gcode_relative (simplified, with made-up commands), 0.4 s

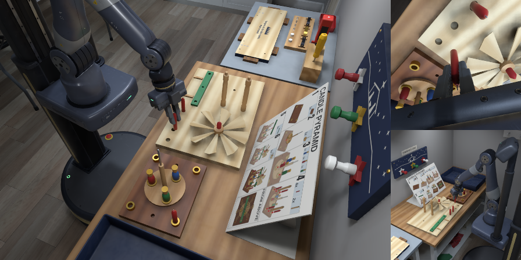R 446 22 115, 25 -7 -97, 27 96 0, 13. Base. Camera 811 -456 774, -33 55 -77, 86 51 0

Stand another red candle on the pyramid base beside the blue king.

G91 G1 X41.5 Y-31.5 Z13.3 A0.0 B0.0 C0.5 S6.9
